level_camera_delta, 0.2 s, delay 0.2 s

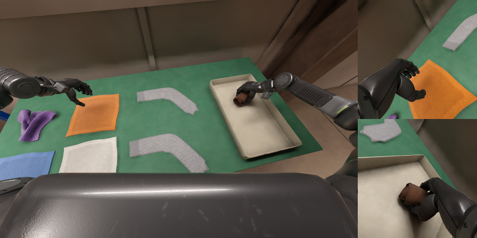R 371 558 446, -1 100 0, -66 0 75, 24, tips 15 26 124, 21 65 125, 4 65 126, -12 60 122, -27 62 109. L -439 444 355, 0 100 0, -10 0 -99, 50, tips 15 -14 124, 21 -79 125, 4 -79 125, -13 -80 122, -28 -82 109. Base. Head 0 60. Camera 1407, 0 88 48, 100 0 0

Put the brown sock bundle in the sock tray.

R505504494500500500498t500501501i500499500m500501500r500499500l500500500 L500500500500500500501t500500500i500500500m500500500r500500500l500500500 B500500500
